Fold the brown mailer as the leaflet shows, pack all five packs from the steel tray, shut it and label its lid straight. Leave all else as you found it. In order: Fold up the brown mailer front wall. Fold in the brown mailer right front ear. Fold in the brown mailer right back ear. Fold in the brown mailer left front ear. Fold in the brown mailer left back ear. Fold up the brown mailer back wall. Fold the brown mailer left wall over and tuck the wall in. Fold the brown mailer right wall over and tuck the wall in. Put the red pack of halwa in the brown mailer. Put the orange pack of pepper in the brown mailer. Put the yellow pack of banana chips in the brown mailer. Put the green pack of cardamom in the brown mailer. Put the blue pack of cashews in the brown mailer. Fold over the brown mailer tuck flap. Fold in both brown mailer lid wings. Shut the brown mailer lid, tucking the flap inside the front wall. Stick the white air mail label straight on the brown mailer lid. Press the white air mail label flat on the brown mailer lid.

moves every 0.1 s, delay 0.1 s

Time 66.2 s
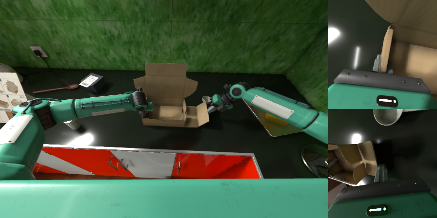C552 R563651360454588512588547493000e645588281 L474659372503591541600500494009e387591315 E500552

R472475511514507492500
R469476509512505488515
R470478509511504485500
R473481509510504482534
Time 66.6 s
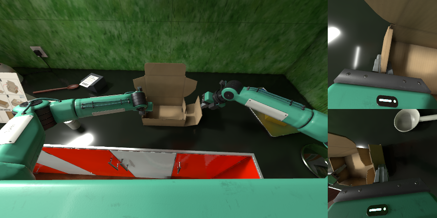C552 R552641365468589532593536494015e640588290 L474659372502591541600500496009e387591316 E500552

R474484507509503479500
R474486505507502479530e461497543
R475490504505501483500e463496537
R477496502502501488514
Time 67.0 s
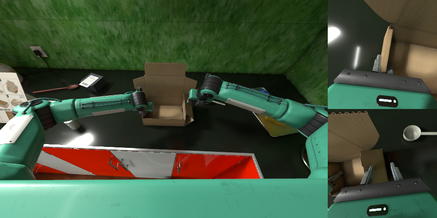C552 R542635367493590542599511493060e629587303 L474659372502591541600500496009e388591315 E500552

R479508501501501493500
R481519501501500498492
R487528501500500500500
R493532501500500500477
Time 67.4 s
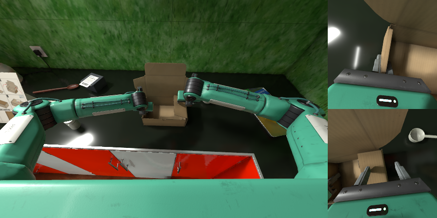C552 R532639368503590544600500493066e617592311 L474659372502591541600500495009e388591315 E500552

R497532500e494513498
R501532499499500499482e496511497
R503529500e498511496
R505523500500500500490e500509495
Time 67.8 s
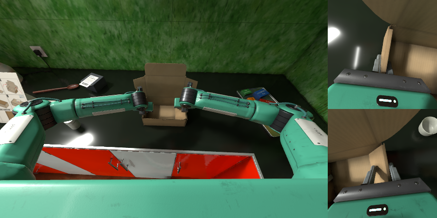C552 R530653368503590544600500493033e615597310 L474659372502591541600500495009e388591315 E500552

R505513499500500500484e502504496
R506508499500500499490
R507508498499501498490
R507508498499501498490
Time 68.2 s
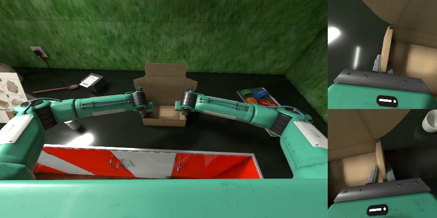C552 R531656369501589545600502493021e616598309 L475660372502591541600500495009e388591316 E500552

R507508498499501498490
R506508499499501497491
R505508499498501496491
R505508499498501496492
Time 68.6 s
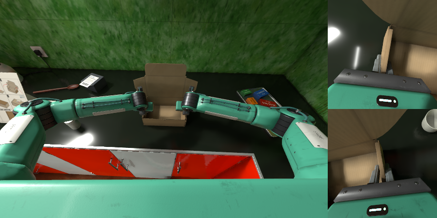C552 R532656369500589545600503493015e617598308 L475660372502591541600500495009e388591316 E500552

R503508499499501497494
R502507499499501498495
R501506499499501499495
R501506499499501499495
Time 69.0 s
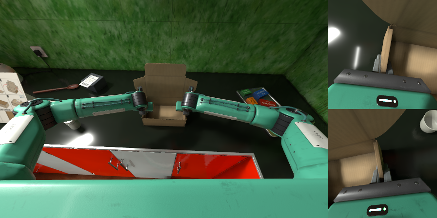C552 R533657369503589545600500493009e617598309 L474660372502591541600500495009e388591316 E500552

hold
hold
R501508499499501500508 L501505501504500500508
R500510499
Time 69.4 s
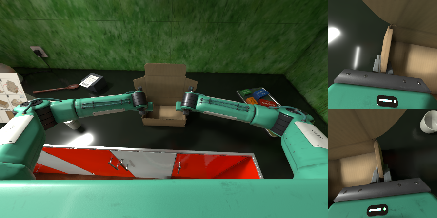C552 R533657369503589545600500494009e616598309 L474660372502591541600500495009e388591316 E500552

R500515499 L501508501
R500518499 L501511500
R500520499 L501515500
R500521500 L501518500
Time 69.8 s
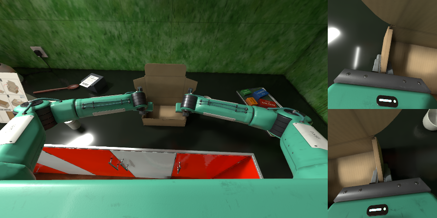C552 R532660369503590543600500493010e616600309 L474660373502591541600500495010e388592317 E500552

R500520501501501499508
hold
hold
hold
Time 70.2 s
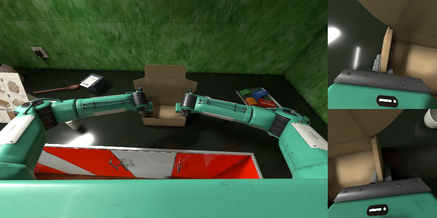C552 R532661370503591542600500493010e615600310 L474660374502591541600500495009e388592317 E500552

hold
hold
R500517502
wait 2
R500517502503501500518 L501518500504500500519
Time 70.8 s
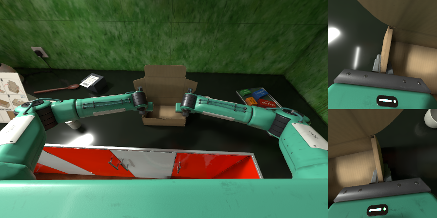C552 R532661369503591542600500493010e615600310 L474660374502591541600500495009e388592317 E500552

hold
hold
hold
R500506498 L500508496
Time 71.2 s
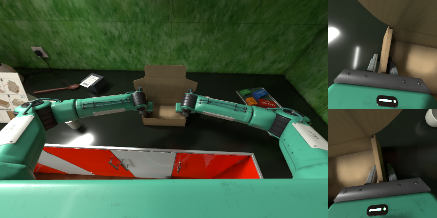C552 R532661369502591541600501493028e615600310 L475660374503591541600499495028e388592317 E500552

R500488489504501498500e504496500 L499492488
R499470480e508489501 L499474480e490490498
R498454476e509485501 L499459478
R500452475503501500500e507484502 L499456478503500500500
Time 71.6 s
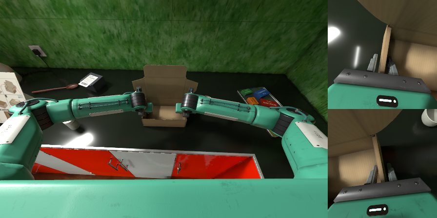C552 R532652361503591542600500493028e618595307 L474652366502591542600500495028e384587313 E500552

R503455478501502500500 L498459480
R518465489500508500505 L491464484498500500500
R542478503500517500500 L476469488494499500500
R559488511500524500506e528488481 L465476491490499501509
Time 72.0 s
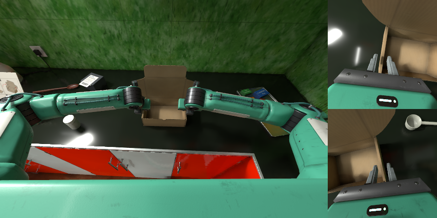C552 R538635355507590543599500484033e625590305 L471635358503591541600499495028e377580312 E500552

R564493513500526500500e528488479 L459480494488499501500
R564495515500526500507e524490480 L455483496488498500507
R564497515500526501500e521492480 L454484497488498500500
R564497515500526501507e519493481 L454485496487499500508
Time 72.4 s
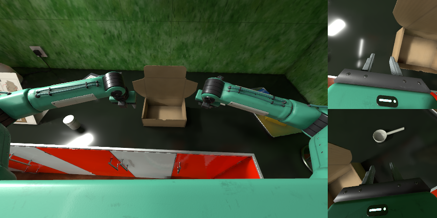C552 R566633362522590537585501447046e636585296 L452627357501597525600500497045e364572302 E500552

R565496515500526500500e515492485 L455484496487499500500
R564496516500526500506e512492488 L454484496488498501507
R564496516500526500500e509493491 L454484497488498501500
R564496515500526500507e507494493 L465488497490499500500
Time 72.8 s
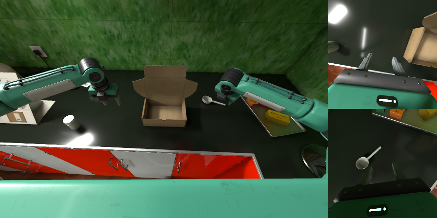C552 R594631369534591525557501418059e643581289 L431620356500600507600500499060e356566293 E500552

R563496515500525501500e504496496 L485495498
R563496515500525501507e501496500
R565496515500526500500e498496505 L501500499
R563496515500525500506e495496509
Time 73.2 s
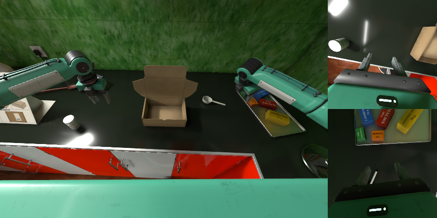C552 R623630376540591509520501402073e644579288 L425618356501600500600499500060e355565292 E500552

R562496515500525500500e491497514
R562496515500525500504e487497519
R561497515500525500500e482496525
R554506512500521499500e479497527
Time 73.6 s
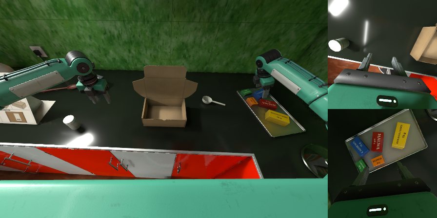C552 R652629382539592492481500402083e639577295 L425618355500600500600500500060e355565292 E500552

R543518508500515499500
R530529503501509499500
R517537498501504499500
R508532497
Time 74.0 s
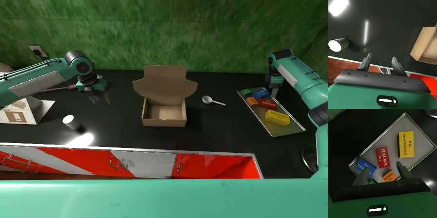C552 R669638385537592483460500408083e632579302 L425618355500600500600500500060e355565292 E500552

R502515499
R499502499
hold
hold
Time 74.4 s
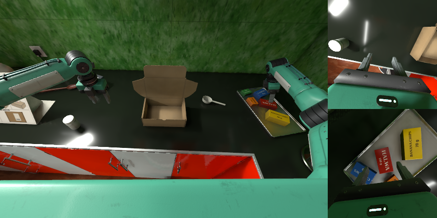C552 R670645385537591484460500408083e631581302 L425618355500600500600500500060e355565292 E500552

hold
hold
R499499497
R498498497
hold
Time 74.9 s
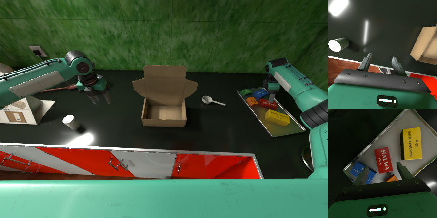C552 R670644384537591484460500408083e632581302 L425618355500600500600500500060e355565292 E500552

hold
R501510495500497500500
R504521492500495500500
R507525492500496500500
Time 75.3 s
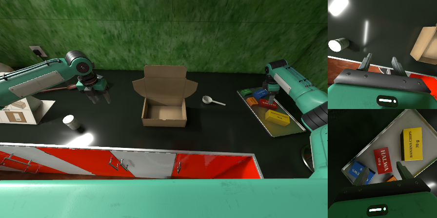C552 R671649383538591485464500407083e633584300 L425618355500600500600500500060e355565292 E500552

R508523495
R507519496
R504512497500500500497
R502505497
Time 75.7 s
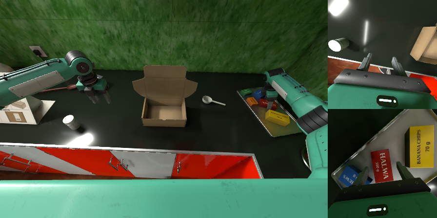C552 R674658381538591486465500406083e631586300 L425618355500600500600500500060e355565292 E500552

hold
R500499498501500500497
hold
R500498499500500500497
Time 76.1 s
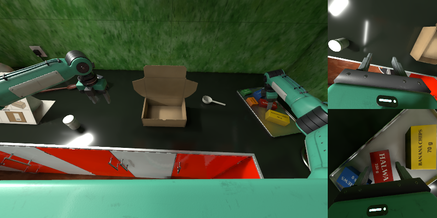C552 R674659381538591486465500406077e631587300 L425618355500600500600500500060e355565292 E500552

R499498499
R499498499500500500497
hold
R499499498500500500497
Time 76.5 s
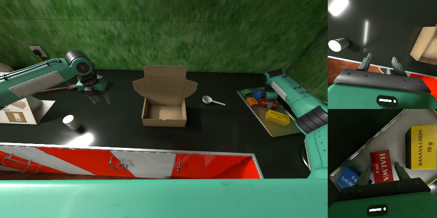C552 R674658381538591486465500406071e631587300 L425618355500600500600500500060e355565292 E500552

R499499498
R500499499500500499497
hold
hold
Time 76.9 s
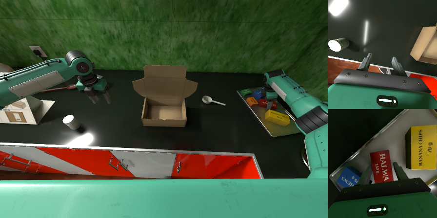C552 R674659381539591486465500406065e631587300 L425618355500600500600500500060e355565292 E500552

R499498498500500500497
hold
R499499498501500500497
hold
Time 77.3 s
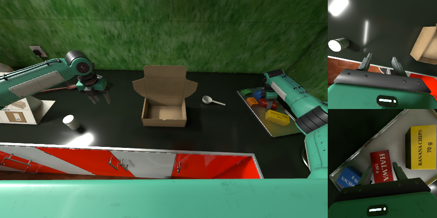C552 R674659381539591486465500406059e631587300 L425618355500600500600500500060e355565292 E500552

R500498499500500500497
hold
R499498499500500500497 L499499499
hold
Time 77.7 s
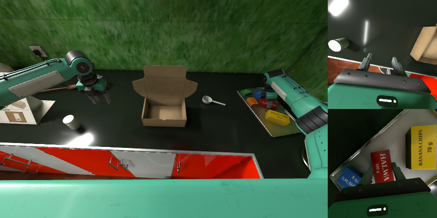C552 R674658381538591486465500406055e631587300 L425618355500600500600500500060e355565292 E500552

R499496498500500500497
R499484498
R498469499e508485497
R493458497500496500500
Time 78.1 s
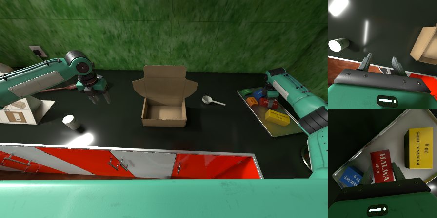C552 R674652381539591486466500406055e634584298 L425618355500600500600500500060e355565292 E500552

R487454495500491500500
R480452493500486500500
R473452491500482500500
R462459488500480500500
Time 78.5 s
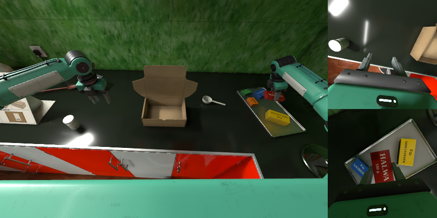C552 R666632379541591494485501401055e644577288 L425618355500600500600500500060e355565292 E500552

R451469485500478500500
R442483483499478500500e511494483
R438495482499479500500e507497488
R436500482499479501500e503501494
